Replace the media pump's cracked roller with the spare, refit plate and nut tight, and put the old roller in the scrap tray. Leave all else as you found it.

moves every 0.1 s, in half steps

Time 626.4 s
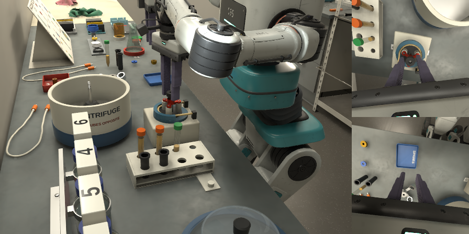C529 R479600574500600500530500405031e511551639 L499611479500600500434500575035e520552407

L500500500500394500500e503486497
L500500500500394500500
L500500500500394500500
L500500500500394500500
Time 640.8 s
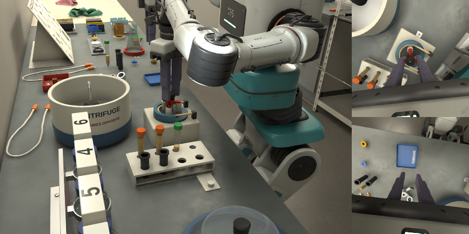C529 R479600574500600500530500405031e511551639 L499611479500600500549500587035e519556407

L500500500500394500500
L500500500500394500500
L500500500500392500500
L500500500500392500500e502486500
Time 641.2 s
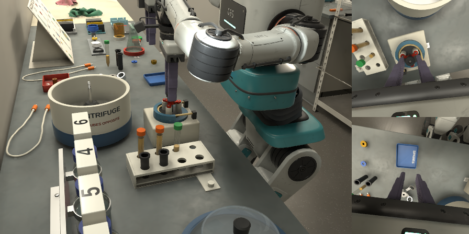C529 R479600574500600500530500405031e511552639 L499611479500600500471500596035e519555407

L500500498500394500500
L500500500500394500500
L500500500500394500500e503486497
L500500500500394500500
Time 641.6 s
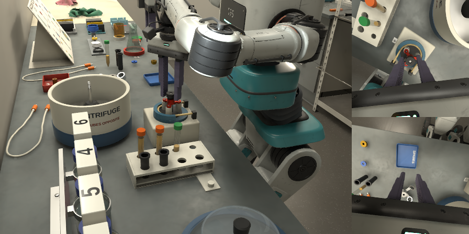C529 R479600574500600500530500405031e511551639 L499611479500600500411500545035e520552407

L500500500500392500500
L500500500500392500500
L500500500500394500500e504482499
L500500500500394500500
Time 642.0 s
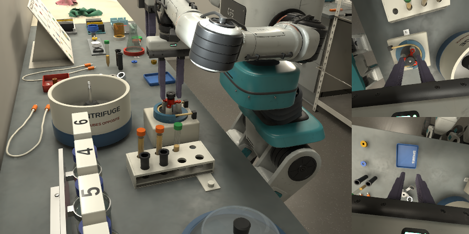C529 R479600574500600500530500405031e511551639 L499611479500600500406500467035e521549407

L500500500500394500500
L500500500500394500500
L500500500502394500500
L500500500502394500500e506484499
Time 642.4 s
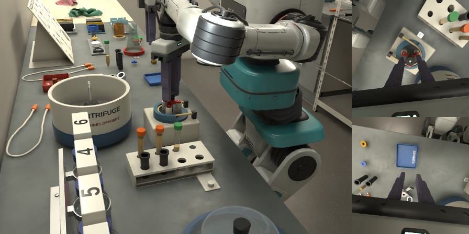C529 R479600574500600500530500405031e511551639 L499611479500600500459500409035e521547407

L500500500500392500500
L500500502500392500500
L500500500500394500500
L500498500500394500500e504480501
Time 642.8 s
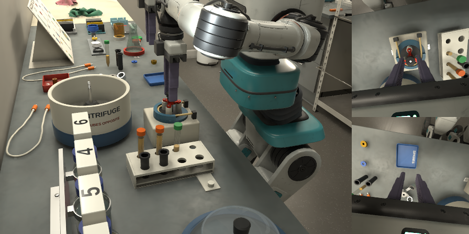C529 R479600574500600500530500405031e511551639 L499611479500600500538500407035e522543407

L500500500500394500500
L500500500500394500500
L500500500502396500500
L500500500502406500500e508480500
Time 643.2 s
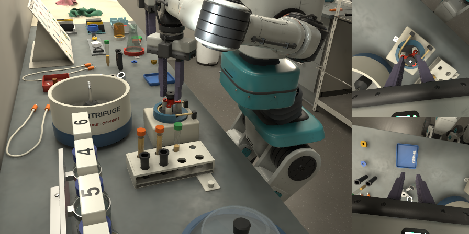C529 R479600574500600500530500405031e511551639 L499611479500600500593500462035e523540407

L500500500500424500500
L500498500500456500500
L500500500500484500500
hold
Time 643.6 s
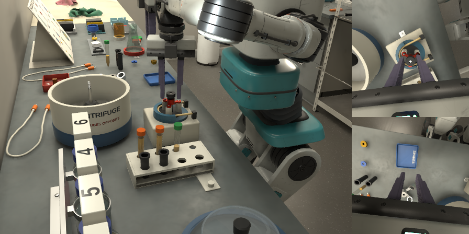C529 R479600574500600500530500405031e511551639 L499611479500600500600500499035e524537408

L500500500500502500480
hold
L500500500500500500500
hold
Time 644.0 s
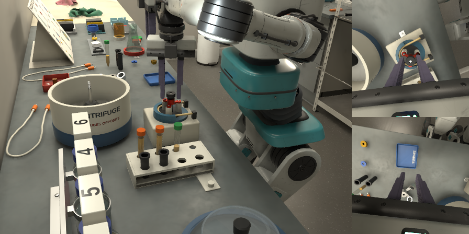C529 R479600574500600500530500405031e511551639 L499611479500600500600500498025e524537408

hold
hold
L500500500500506500500
L500500500500534500500
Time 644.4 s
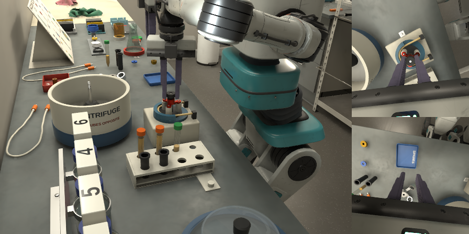C529 R479600574500600500530500405031e511551639 L499611479500600500600500496025e523537408

L500500500500568500500
L498500500500592500500
L498500500500602500500
L498500500500608500500e496514499
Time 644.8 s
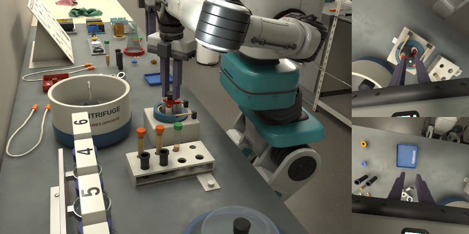C529 R479600574500600500530500405031e511551639 L499611479500600500579500438025e522541407

L500500500500610500500
L500500500500610500500
L500500500500610500500
L498500500500608500500e498510499
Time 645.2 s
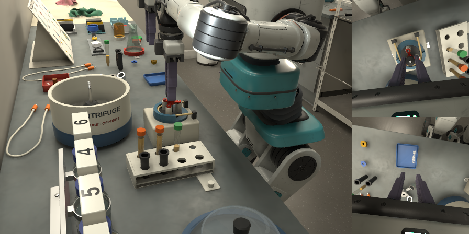C529 R479600574500600500530500405031e511551639 L499611479500600500517500402025e521545407

L498500500500608500500
L498500500500610500500
L500500500500610500500
L500500500500610500500e499512496
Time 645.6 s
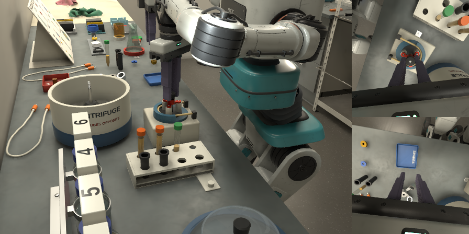C529 R479600574500600500530500405031e511551639 L499611479500600500432500427025e521548407

L500500500500610500500
L500500500500610500500
L500500500500608500500e500508498
L500500500500608500500
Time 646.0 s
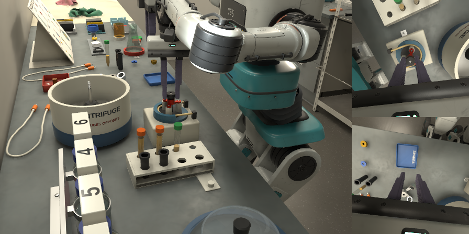C529 R479600574500600500530500405031e511551639 L499611479500600500400500501025e520550407

L500500500500610500500
L500500500500610500500
L500500500500610500500
L500500500500610500500e499506502
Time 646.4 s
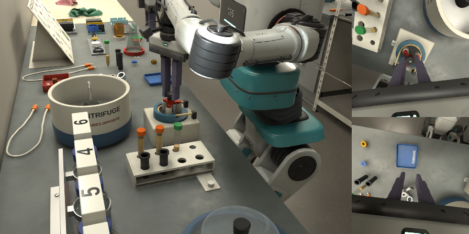C529 R479600574500600500530500405031e511551639 L499611479500600500433500574025e520553407

L500500500500610500500
L500500500500610500500
L500500500500610500500
L500500500500608500500e499504502
